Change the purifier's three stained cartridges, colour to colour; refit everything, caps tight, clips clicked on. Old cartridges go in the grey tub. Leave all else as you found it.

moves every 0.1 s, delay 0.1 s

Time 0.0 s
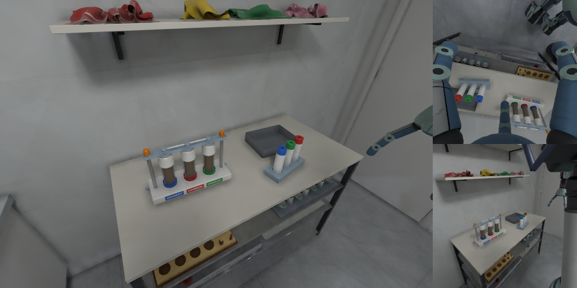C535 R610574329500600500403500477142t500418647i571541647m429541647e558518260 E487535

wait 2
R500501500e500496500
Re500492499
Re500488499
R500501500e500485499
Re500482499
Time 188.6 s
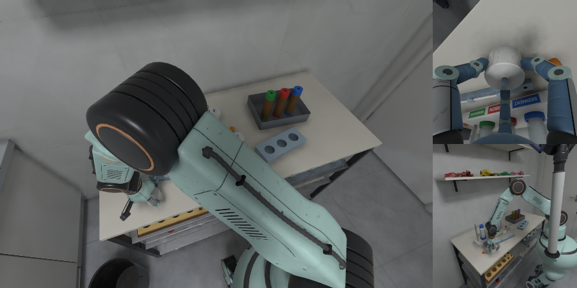C555 R441678312506598517431492571055t500465646i530517647m469519646e485545286 E481555

R500481502500498500500
R499468510498489499500
R498458518497478498500
R496454524496468498500
R495454527495462499500
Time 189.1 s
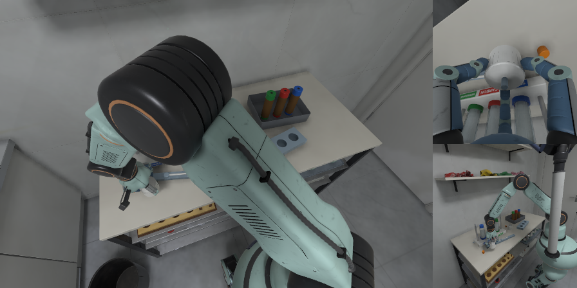C555 R440660319503599515412496548055t500465646i531517647m469519646e494536286 E481555

R496457527495459499500
R496459525496458499500
R496462524497458500500m515489495
R496465524498457501500
R496468525499458502500
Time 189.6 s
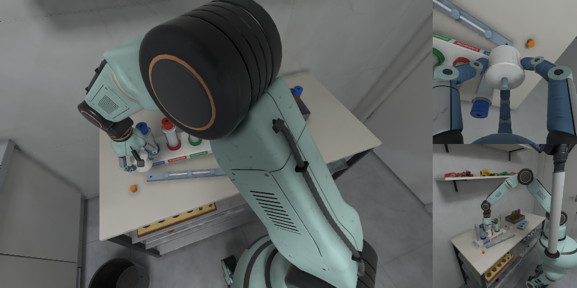C555 R437638332495600506404497471055t500465646i530517646m469518646e504530289 E481555

R496471527499459502500
R496475530500458502500
R495479534500458503500
R494485541501458504500
R494492544502461505500
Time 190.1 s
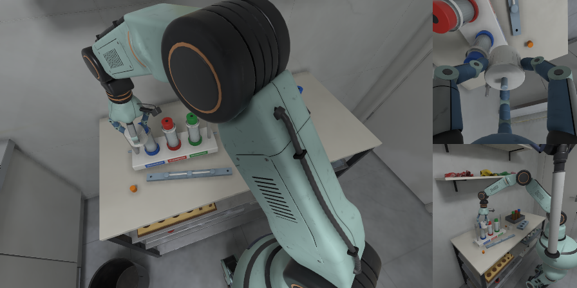C555 R434625350487599498454492412055t500464646i530517646m468518646e505534298 E481555

R495501538502471504500
R496507529502483503500
R498507516501492502500
hold
R500500500
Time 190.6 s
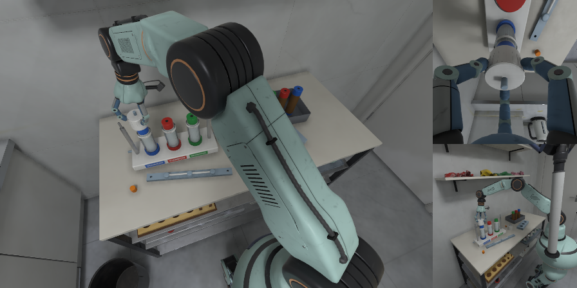C555 R432626363483598495483492402055t500464646i530517646m468518646e502543306 E481555

hold
R500501500
R500507499501500499500
R500513498
R500517499
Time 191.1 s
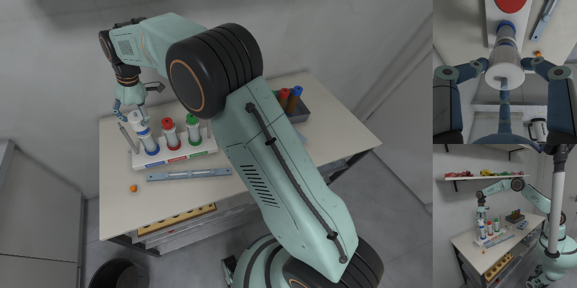C555 R432629362484599496483493402055t500464646i530517646m468518646e502543306 E481555

R500517500
R500515500
R501512500
R500510500
R500509500
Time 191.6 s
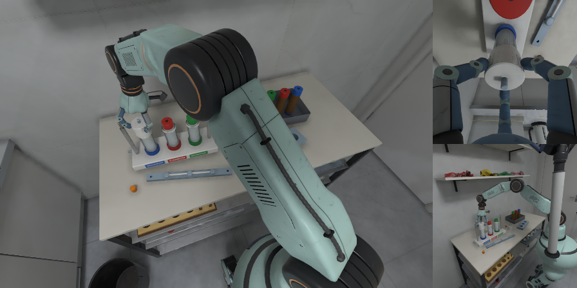C555 R432637362484599496483494402055t500464646i530517646m468518646e500546307 E481555

hold
R500501500
hold
hold
R500501500497513500500t500516495i482488493m519488493
R500501500494528500500t500517495i481488492m520488493
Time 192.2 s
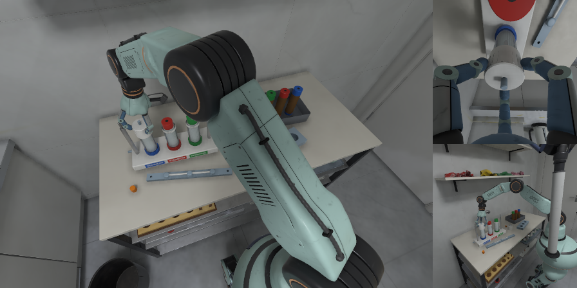C555 R432638362484599496475492404055t500464646i530517646m469518646e500546308 E481555

R500501500492540500500
R499500500491548499500i480488492m519487493
R499500500490552498500m519486493
R499501500490553498500i479488491
R499501500489553498500
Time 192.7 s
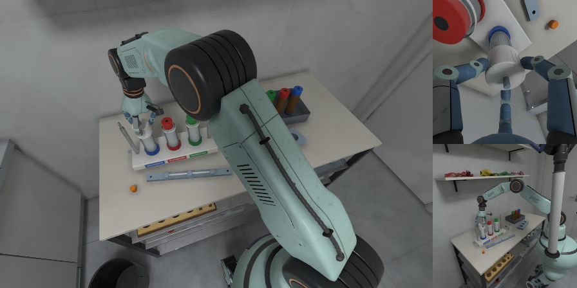C555 R432638363483598496410483460055t500465646i531516647m470519646e500546308 E481555

R499501499489553498500i478489491m517485493
R499502500489553499500
R499502500490553499500
R500502500490552499500
R500501500489553499500
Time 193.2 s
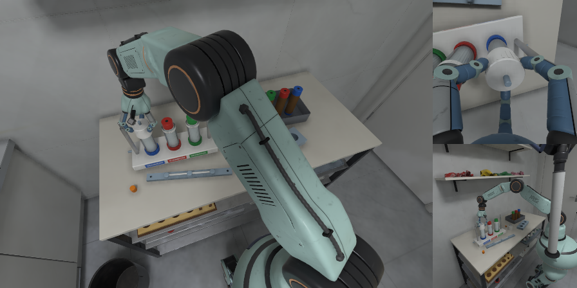C555 R432638363483599497419488557055t500465646i532516647m470518645e500546308 E481555

R499501500489553499500i477489490m515485494
R499501499489552499500
R500500499489552499500
R500500499489553499500
R500500499490553499500
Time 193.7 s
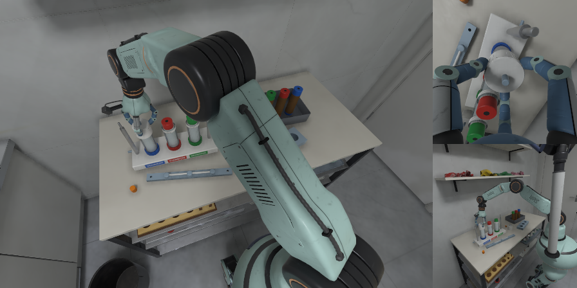C555 R432638363484599496505505600054t500464647i531516646m469517644e500546308 E481555

R500500499490553499500t500518494i479490491m516487496
R500501499489553499500
R500501499489552499500
R500501499490552499500
R500501499491549499500i481491494
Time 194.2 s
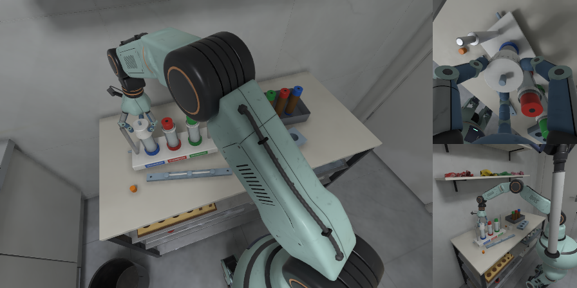C555 R432638363484599496587516547054t500464647i529516645m468517645e500547308 E481555

R500501498494530500500
hold
R499501498498501502500
hold
hold
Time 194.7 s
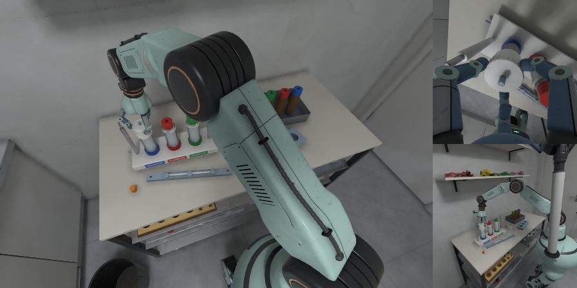C555 R432638363484599496596517522054t500464647i529516644m468517646e500547308 E481555

R499501498499499501500t500514496i487492497m514490496
R499501498499498501500t500505499i495497499m505496499
R499501498499496502500t500499500i501500500m499500500
R500501499500493502500t500497500i502501500m497501500
R500501499502483502500t500495500i503502500m496502500
R499500499504472502500t500494500i505503501m495504500
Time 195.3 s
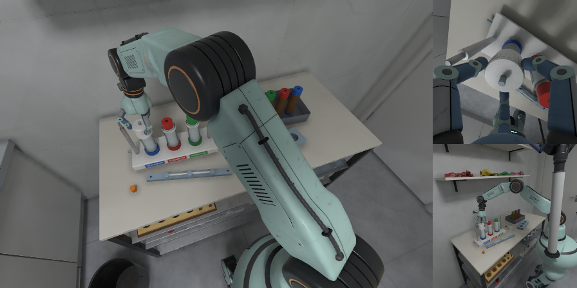C555 R432638363483598495594518530060t500461647i532518645m466518646e500546308 E481555

R499500500507458502500i506503501m497503500
R500500500509447503500t500498500i505502502
R501500500510443503500i502501501
R501500501510442503500
R500500500510443503500
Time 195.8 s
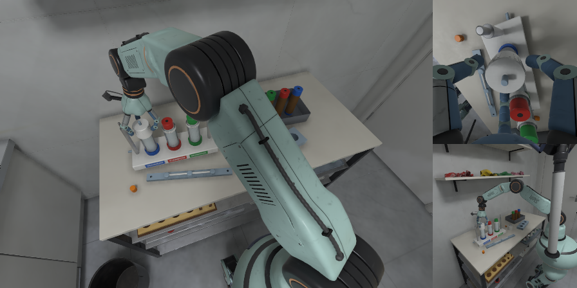C555 R432638362483598495533511594071t500456647i538522647m463521646e500546308 E481555

R500500500510443503500
R500500500510442503500
R500500500510442503500
R500500500510443503500
R500500500510443503500
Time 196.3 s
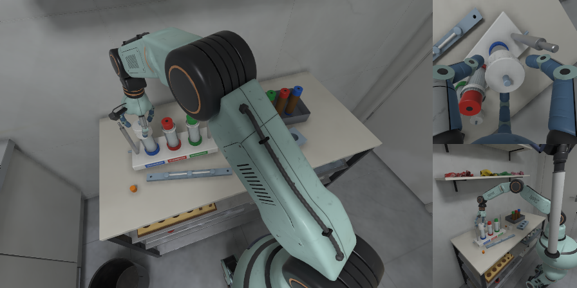C555 R432638362482598495432492573070t500456647i537522647m463521646e501546308 E481555

R500500500511442502500
R500500500511442502500
R500500500510442503500
R500500500510442503500
R500500500510442503500
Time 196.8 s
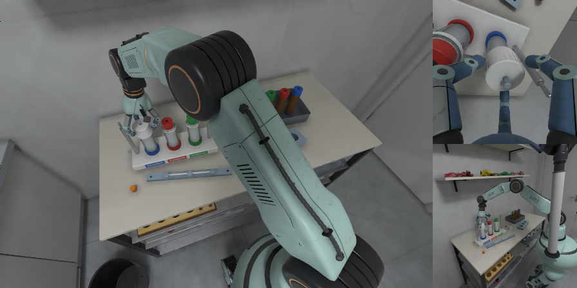C555 R432638363482598495406482471070t500456647i537522647m463521646e501546308 E481555

R499500500510443503500
R500500500510442503500
R500500500510446502500
R500500500506467501500
R500500500502488501500
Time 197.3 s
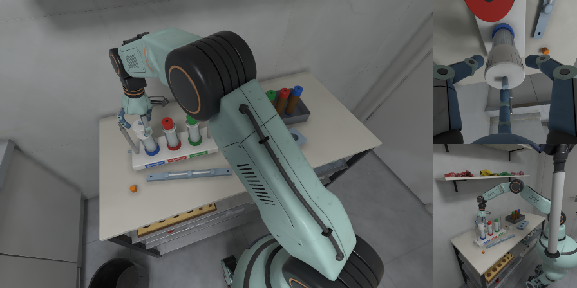C555 R432638363483598495478491403070t500456647i537522647m463520646e500547308 E481555

Rm499501501
hold
Rt500506499i496497500m504498500
R500500500500502500500t500506500
Ri496498500m505498500
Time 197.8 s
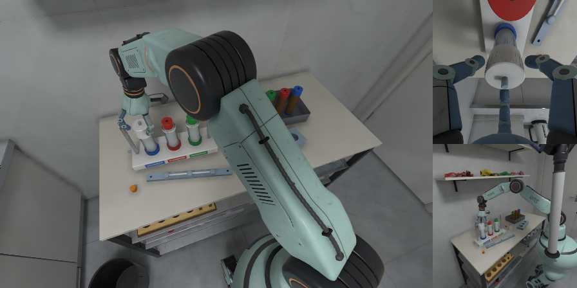C555 R432638363482598495481491402064t500461647i535520647m465520647e501546308 E481555

R500500500500502499500t500505500i496498500m504498500
R500500500500503499500t500505500i495498500m504498500
R500501500499504500500t500501500i496498500m501499500
R500500500499506500500t500504499i496498499m504497499
R500500500497516499500t500510497i488493496m512493496
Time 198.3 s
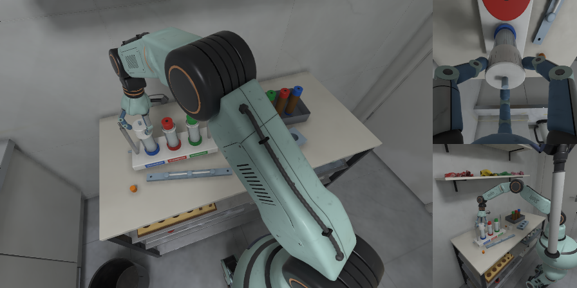C555 R432638363483598495475491404058t500463647i532518647m467519647e500546308 E481555

R500501500495528499500t500517495i480489493m520488493
R500500500493541498500t500518494i479488492m521487492
R500500499491552498500
R500500499489557498500i479489492
R500500499489557498500t500516495i478489491m519486492
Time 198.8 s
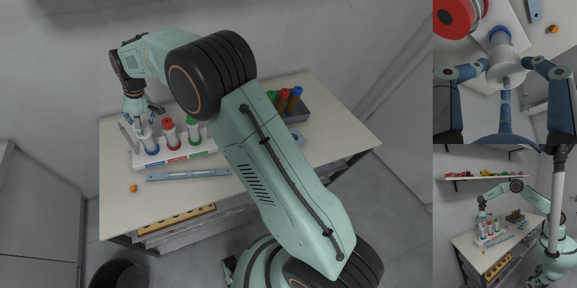C555 R432638363482598496413483454055t500465646i532517647m470519646e501546308 E481555

R499501499489558497500
R499501499488557498500
R499501499488557498500
R499501499489558498500i477490491m517486494
R499501499489558498500
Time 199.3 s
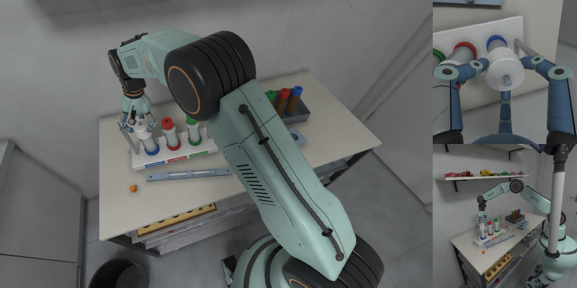C555 R432639363484599496420489559055t500465646i532517647m471518645e500546308 E481555

R499500499488557499500
R500500499488558499500
R500500499489558499500
R500500499489558499500m516487495
R499500499488558499500
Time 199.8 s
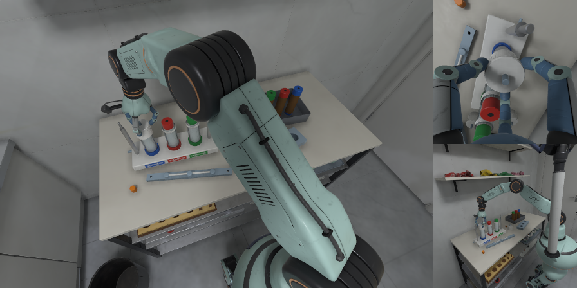C555 R432639363483599497516506598054t500464646i531517647m470518644e500546308 E481555

R499501500488557499500
R500501500489558499500
R500501499489558499500
R499501499489553499500t500519494i480491493m517487495
R499501499493533500500
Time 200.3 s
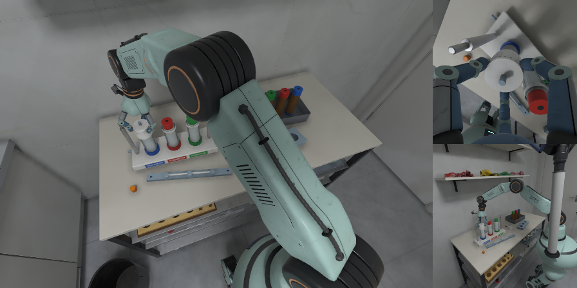C555 R432638363484599496593517531055t500464647i529517645m468518646e500547308 E481555

R500502499497512501500i482491494m519486494
hold
hold
R499502499499499501500t500514496i487492496m515490495
R499502499499498501500t500505499i495497499m505496499
R500502499499496501500t500499500i501500500m499500500
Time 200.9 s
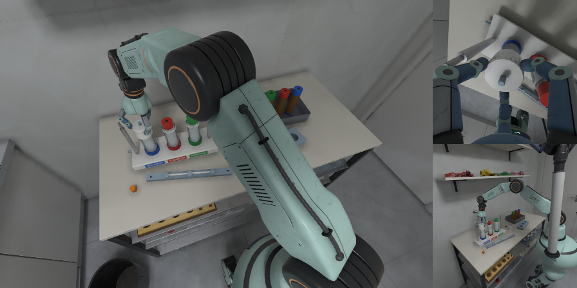C555 R432639363484599496596517521055t500464647i529518645m468517646e500547308 E481555

R500501499500493501500t500497500i502501500m497502500
R499501499502483502500t500495500i503502500m496503500
R500501499504472502500t500494499i506503501m495504500
R500500500507458502500i507502501m497503500
R500500500509448503500t500498500i506502502
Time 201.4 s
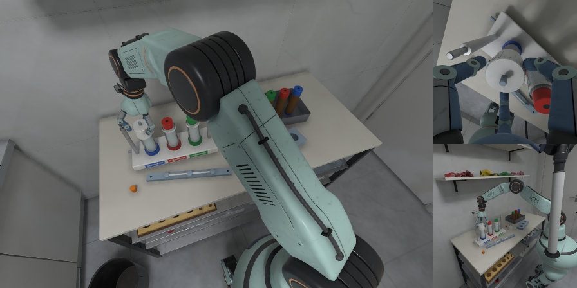C555 R432639362483598495583517553067t500457647i534521645m463520646e500547308 E481555

R500500500510444503500i502500501
R500500501510443503500t500501500
R500500500510442503500
R500500500510442503500
R500500500510443503500
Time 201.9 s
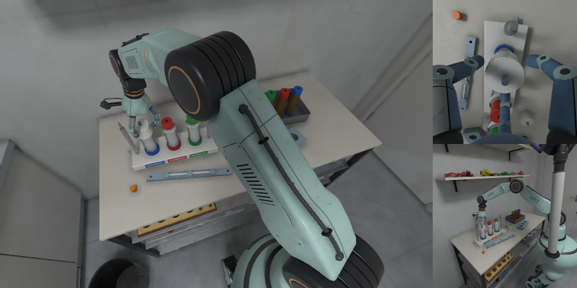C555 R432639362482598495491503600070t500457646i538522647m463522646e501546308 E481555

R500500500510442502500
R500500500510442502500
R500500500510443503500
R500500500510443503500
R500500500510442503500
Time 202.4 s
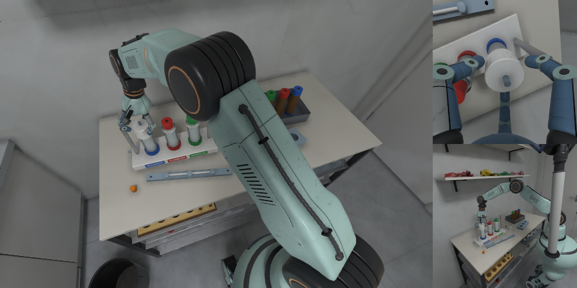C555 R432639362482598495408485537070t500457646i537521647m463522646e500547308 E481555

R500500500510443503500
R500500500510443503500
R500500500511442503500
R500501500511443502500
R500500500510443502500
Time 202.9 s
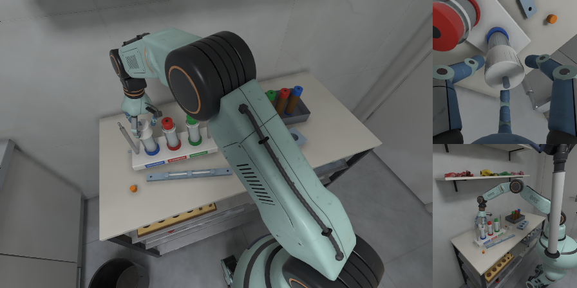C555 R432639363482598495428484433070t500457646i537521647m463522646e500547308 E481555

R500500500509447502500
R500500500506467502500
R500500500502488501500
hold
hold
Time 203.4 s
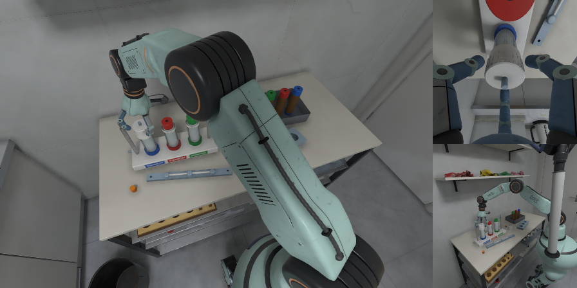C555 R432639363483598495482492402069t500457646i537521647m463521646e500547308 E481555

R500500500500502500500t500505500i496498500m504498500
hold
R500500500500502500500t500505500i496498500
R500500500499503500500t500505500i496498500m504498500
R500500500499504500500t500505500i496498500m504498500
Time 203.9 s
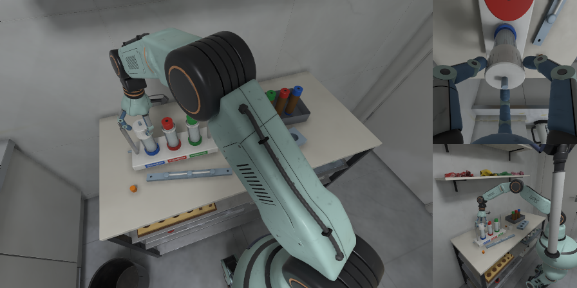C555 R432639363482598495479491403061t500462646i534519647m466520646e501547308 E481555

R500500500499506499500t500499500i496498500m504498500
R500500500497516499500t500503499i496498499m503497499
R500501500495528499500t500510497i488493496m511492496
R500500500493540498500t500517495i480490492m518488493
R500500500491550497500t500517495i478489492m520487493
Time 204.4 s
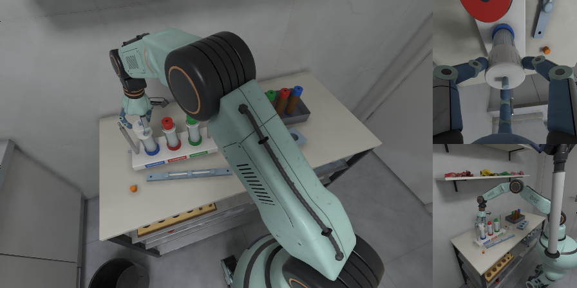C555 R432639363482598495448486416056t500464646i532517647m469519646e500547308 E481555

R500500499490554497500
R500500499490554498500
R500500499490554498500
R500500499489555498500i478489491
R500501499489554498500
